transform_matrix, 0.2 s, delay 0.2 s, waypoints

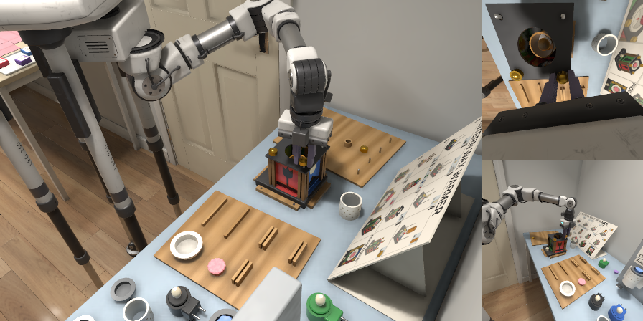R 662 -192 154, -1 0 -100, 95 -31 -1, 22. Base. Camera 647 -860 754, -15 73 -66, 99 13 -8
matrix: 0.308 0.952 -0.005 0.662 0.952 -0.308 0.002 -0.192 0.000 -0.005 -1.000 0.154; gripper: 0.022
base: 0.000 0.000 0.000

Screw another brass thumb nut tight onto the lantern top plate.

matrix: 0.102 0.995 -0.005 0.661 0.995 -0.102 0.001 -0.192 0.000 -0.005 -1.000 0.147; gripper: 0.000
